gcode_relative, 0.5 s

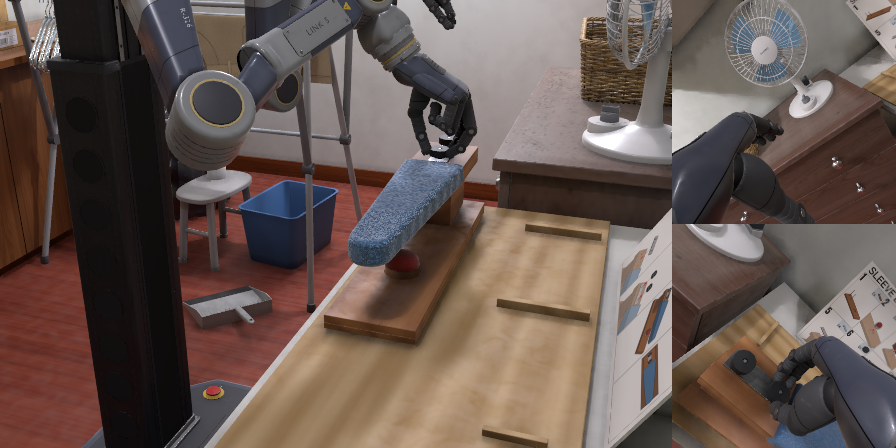R 462 -21 144, 1 -1 -100, 99 15 0, 20, tips 12 29 124, 24 63 125, 5 63 125, -10 43 56, -22 42 51. L 323 358 242, 34 0 -94, -94 0 -34, 96, tips 15 12 123, 21 -106 124, 4 -106 125, -13 -107 122, -28 -104 102. Base. Camera 705 -1077 477, -33 86 -39, 93 36 -1

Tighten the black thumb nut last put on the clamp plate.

T1 G91 G1 X-0.3 Y0.5 Z-0.8 A0.2 B0.1 C-10.8 S4.8
T1 M100 (thumb) 2.6 1.0 0.0
T1 M100 (index) -0.5 -1.6 -0.2
